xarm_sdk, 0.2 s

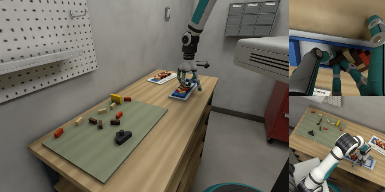R 518 187 856, 0 0 -100, -5 100 0, 16, tips 0 -17 147, 93 -30 143, 8 12 147, -10 12 147, -93 -30 143. Base. Camera -266 585 1207, 88 -16 -45, -20 -98 -3
arm.set_servo_cartesian([518.1, 187.4, 856.0, -179.9, -0.3, -177.2])
arm.set_gripper_position(85)
arm.move_thumb(0.0, -17.3, 147.0)
arm.move_index(93.4, -30.2, 142.9)
arm.move_middle(8.3, 12.1, 146.8)
arm.move_ring(-9.8, 12.3, 146.6)
arm.move_little(-93.5, -30.0, 142.6)
base.move(0.0, 0.0, 0.0)

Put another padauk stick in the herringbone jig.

arm.set_servo_cartesian([522.6, 186.5, 862.1, -179.9, -0.2, -177.2])
arm.set_gripper_position(124)
arm.move_thumb(0.0, -19.4, 146.7)
arm.move_index(106.3, -34.4, 134.7)
arm.move_middle(11.3, 16.0, 147.0)
arm.move_ring(-12.0, 15.4, 146.7)
arm.move_little(-104.9, -34.1, 135.4)
base.move(-0.1, 0.2, 0.0)
